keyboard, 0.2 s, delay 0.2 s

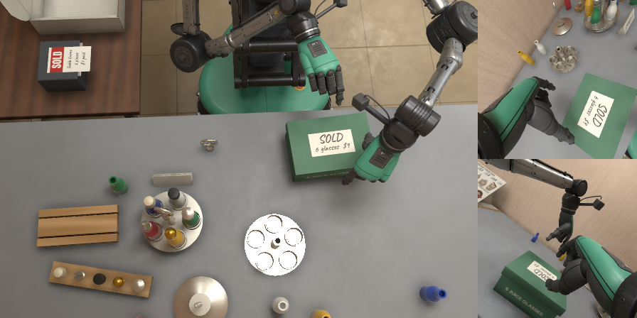R 227 982 453, 26 82 -51, 27 -57 -77, 34, tips 15 13 124, 15 81 126, 6 43 74, -10 40 66, -22 39 59. L 277 990 291, 1 95 31, 45 -28 85, 72, tips 15 12 123, 16 -105 123, 6 -43 74, -10 -40 65, -22 -39 59. Base. Camera 1182, 1 96 28, 100 -1 0

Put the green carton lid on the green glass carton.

esc
